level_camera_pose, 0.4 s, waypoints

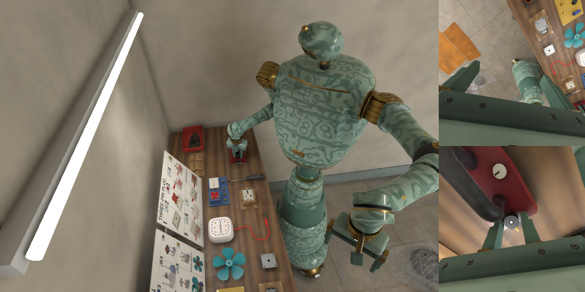R -11 1134 1123, 0 100 2, 95 1 -31, 31. L 270 723 323, 0 100 0, -75 0 67, 110. Base. Camera 2037, -7 68 73, 99 11 0
R497783531500600502595501469031 L567681331500600500425500567110 B500500500

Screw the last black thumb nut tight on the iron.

R497762528 L568681331
